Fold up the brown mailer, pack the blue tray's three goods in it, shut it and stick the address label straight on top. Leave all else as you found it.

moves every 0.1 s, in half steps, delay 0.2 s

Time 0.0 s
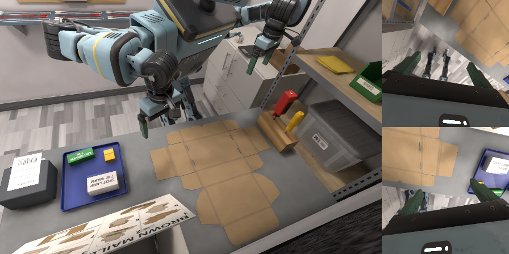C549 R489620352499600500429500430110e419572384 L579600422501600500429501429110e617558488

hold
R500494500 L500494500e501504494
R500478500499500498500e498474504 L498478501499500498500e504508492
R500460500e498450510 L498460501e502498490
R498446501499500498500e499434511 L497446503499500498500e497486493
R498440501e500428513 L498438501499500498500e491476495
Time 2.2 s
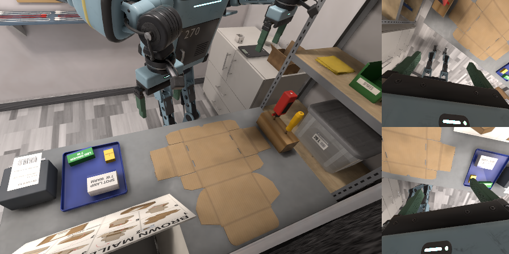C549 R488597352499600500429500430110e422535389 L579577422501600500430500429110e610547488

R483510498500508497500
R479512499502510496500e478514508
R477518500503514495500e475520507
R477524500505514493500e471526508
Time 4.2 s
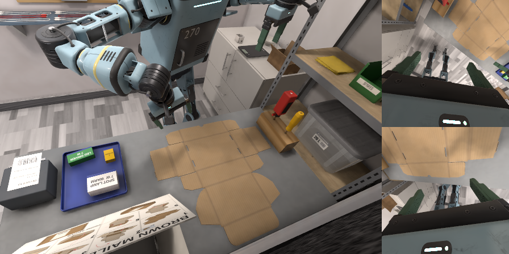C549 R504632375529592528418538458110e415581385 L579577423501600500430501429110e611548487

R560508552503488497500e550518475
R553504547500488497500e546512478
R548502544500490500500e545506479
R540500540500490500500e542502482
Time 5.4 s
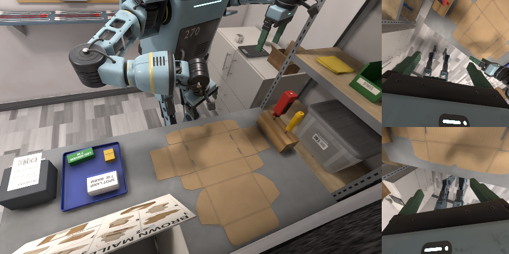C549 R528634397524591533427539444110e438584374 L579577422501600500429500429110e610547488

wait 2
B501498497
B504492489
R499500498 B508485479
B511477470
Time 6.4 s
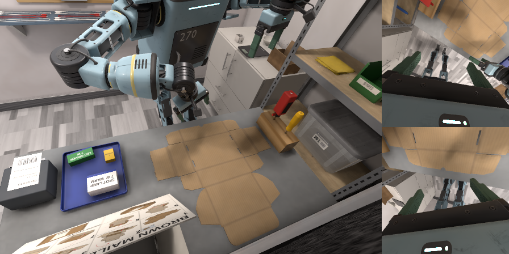C549 R513634384527591530422539451110e418584370 L567577404501600500423500437110e603547462

B515467455
B515469459
B513473465
B510480473
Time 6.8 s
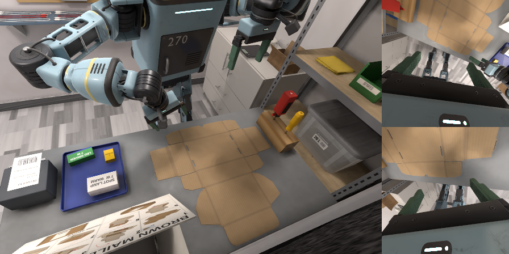C549 R491634369531591526416540462110e396584368 L547576382501600500415501447110e591547435

B506487481
B503494491
hold
hold
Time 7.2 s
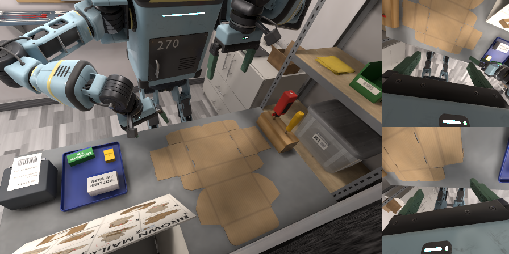C549 R478634361533591524414540469110e385584368 L535577370501600500411501454110e585547423

hold
hold
hold
hold
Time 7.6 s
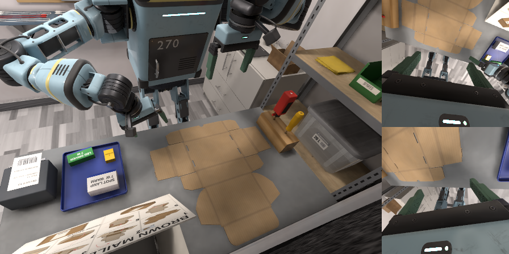C549 R479634362533591524414539468110e386584368 L536576371501600500411500454110e585547423

L498502501501498502500
L494504502501496504500
L485506504500494510500e505500503
L479506506501492514500e509500505
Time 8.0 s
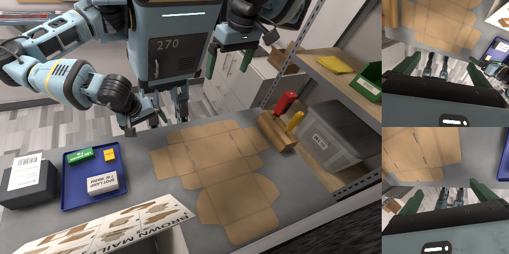C549 R479634362533591524414539468110e386584368 L535577371500600500412500453110e585548423

L473506509504488517500e511498507
L468510511508482522500e512502506
L462508513509478527500e515500509
L456506515511474532500e517502512
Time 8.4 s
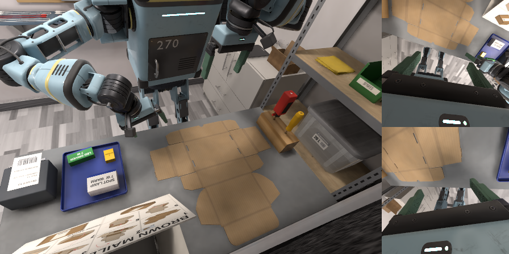C549 R479634362533591524414539468110e386584368 L530578372489599502416491446110e587547424

L451504519516472536500e518504513
L447498520520466538500e520504512
L445496518525462541500e523506512
L445486518531458545500e525506516
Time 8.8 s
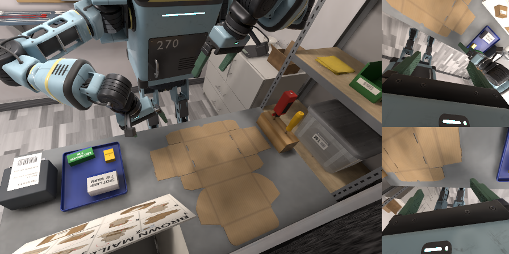C549 R479634362533591524414539468110e386584368 L520580376465593507432479429110e591548427

L445474518538452547500e525504518
L449470513546448548500e526506520
L455464505553444547500e526508520
L463458496560442549500e528508521
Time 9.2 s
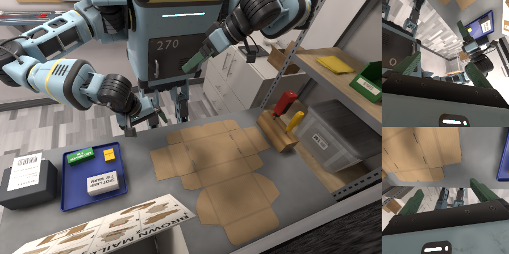C549 R479634362533591524414539468110e386584368 L508576380434574510467483407110e596549431

L473454486566440550500e529510523
L486454473574436551500e529510526
L500458462580436551500e529508526
L515468449584436553500e527508527
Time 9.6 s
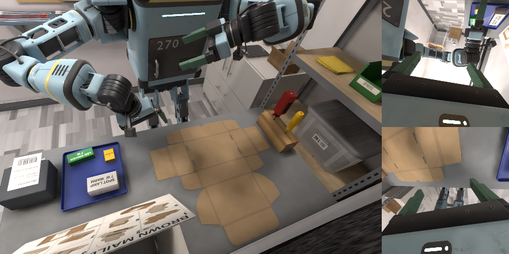C549 R479634362533591524414539468110e386584368 L501567378410543502509525404110e602550435

L532482438590434554500e528512529
L547492434590434551500e527508530
L563518431593436551500e525512528
L575536434594436553500e525512528
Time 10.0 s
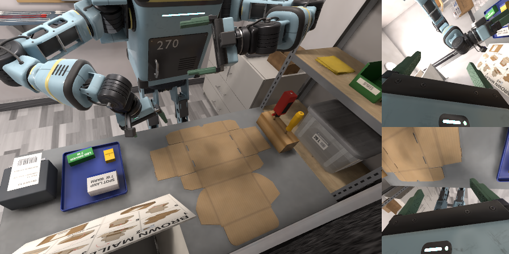C549 R479634362533591524414540468110e386584368 L505561367405514473526582450110e608552441

L586552441594434553500e525508531
L593576453593434551500
L597590468589434549500
L596602485586434546500
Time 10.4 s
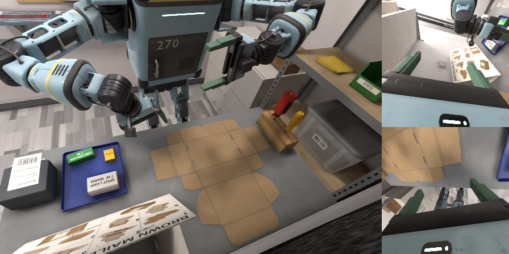C549 R479634362533591524414539468110e386584368 L522570354423512438496597523110e613554447

L593612504584436543500
L587612522578438540500
L580612538573440536500
L570610552569442532500
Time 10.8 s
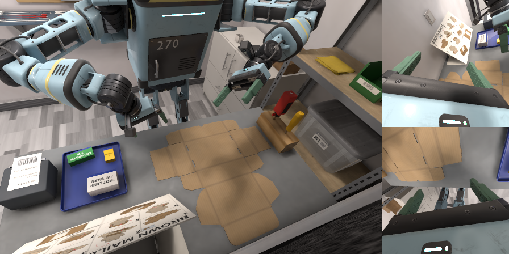C549 R479634362533591524414539468110e386584368 L542592352450536421446558561110e617556454

L563602562565446527500
L552590568559450522500e509500521
L543582573555454517500e507498518
L538570572548458515500e505500516
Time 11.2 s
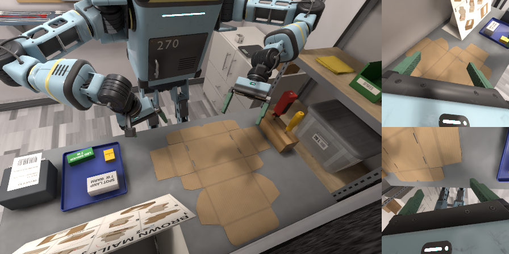C549 R479634362533591524414539468110e386584368 L557615363470565430414513549110e620558459

L528558567541466513500
L522546562536470510500
L516534551529476505500
L511526540524482504500
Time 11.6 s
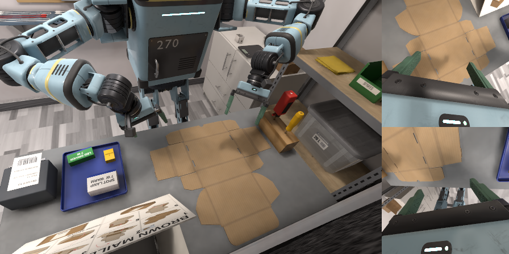C549 R479634362533591524414539468110e386584368 L564629378480584449403490522110e622559463

L507518528515488503500
L504508515507494502500
L502502506503498500500
L500500500
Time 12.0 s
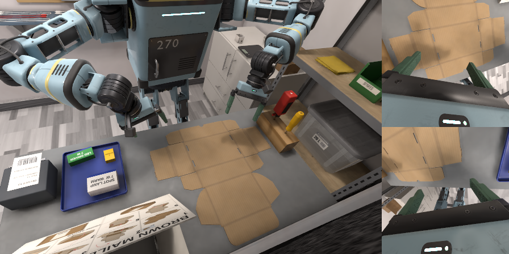C549 R479634362533591524414539468110e386584368 L566634386484590460401486508110e622559464

hold
hold
R526508479497500505460 L496514475516486497490
R553516454492500509460 L492526452532472495500
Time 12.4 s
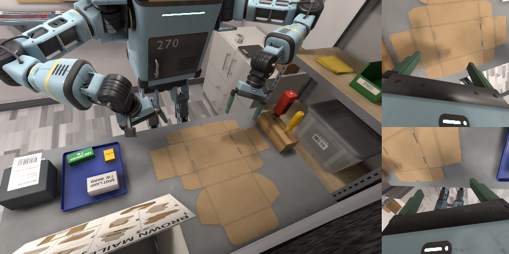C549 R479634362533591524414539468110e386584368 L567634386484590460401486507110e622559464

R571524438490500513460 L488534438538466493500
R574524433489502512471 L488536438538466493500
R577522436487502513500 L486546442536466494500
R575520437487500513500 L489556448532470495500e424534409
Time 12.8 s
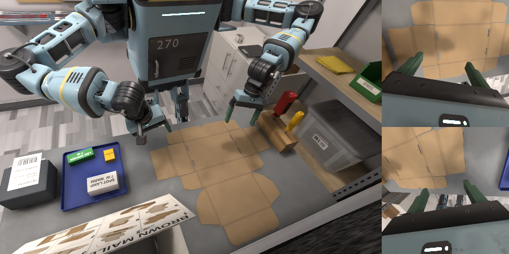C549 R490638352526595519411531467068e403588360 L565640376494597479402491485100e610559442

R578522437487500513500 L491568463523478497500e439542434
R578526434487502513500 L498570478513488497500e460546460
R573536438487502513500 L501546492e483530483
R563548447489500512500 L502516499500498500500
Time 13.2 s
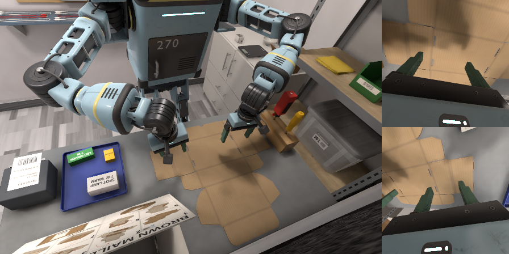C549 R506642338517598511408520465060e426589354 L562653367499600499406499465100e597568428

R542562463491500508500e569514506
R521566481
R504546492
R500518497
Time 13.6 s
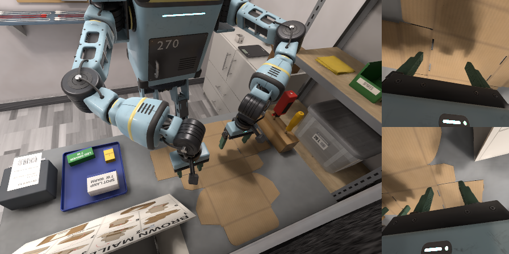C549 R517653328510599504407510464060e441592355 L563656367500600500407500464100e597569427

hold
hold
hold
hold
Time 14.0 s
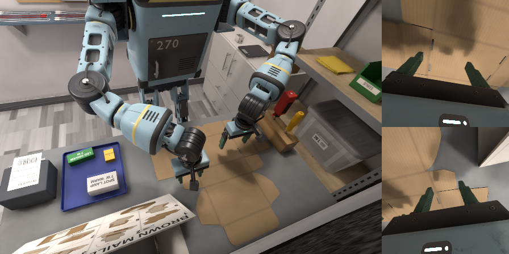C549 R518657327510599504407511464060e442593355 L563656366500600500407500464100e597569427

R497524500 L504528499
R494548499 L507554499
R496552501 L506556501
R503532500 L502538499
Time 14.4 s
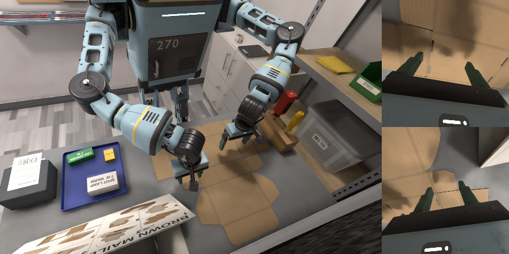C549 R517662328510599504407511464060e442596356 L563662367500600500407500464100e597573427

R512516506 L500530500
R518506509 L500530503
R518506509 L500530503
R513504503
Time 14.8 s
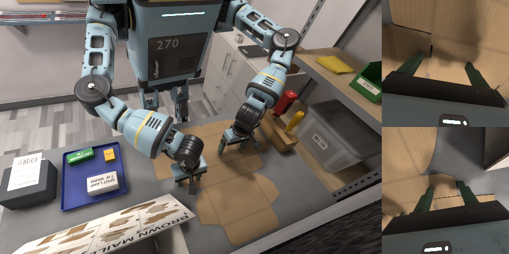C549 R518666328510599503407510464061e444597357 L564667366501600499407500464100e595576427

R510492502
R511478501
R518458503 L500530503
R521452506
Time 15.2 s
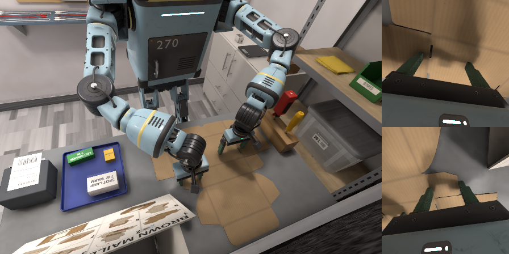C549 R519665329509600503407509464061e445597357 L564667366501600500407500464100e596577426

R506476501e493482495
R485508491502498499500e482496497
R482532487
R490542490
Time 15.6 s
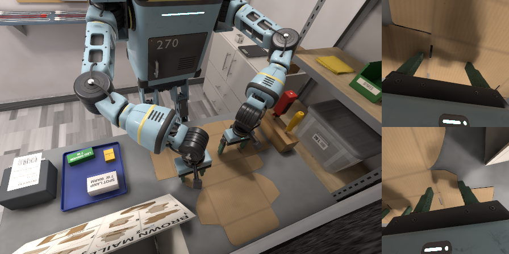C549 R519660329509600503407510464060e443594356 L564667366501600500407500464100e595577426

R506522498
R521496504
R533464509
R543442512
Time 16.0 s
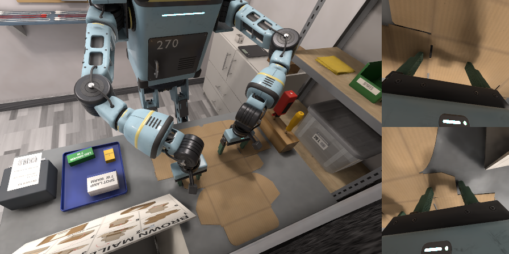C549 R519665329509599504407510464061e444597357 L564667366501600500407500464100e595577426

R567442523
R588462532502498496465 L498532501501500502500
R590502535e572496519
R574528525500500497470
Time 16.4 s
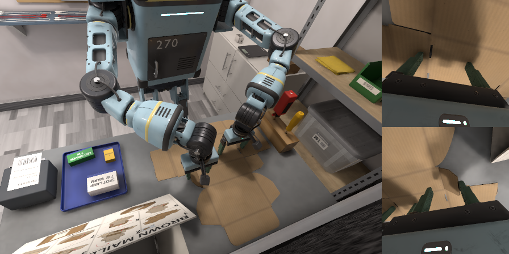C549 R530654333509600504407510463054e453592357 L564667366501600500407500464100e595577426

R552550517
R533560509
R515542503
R503510497500502500513
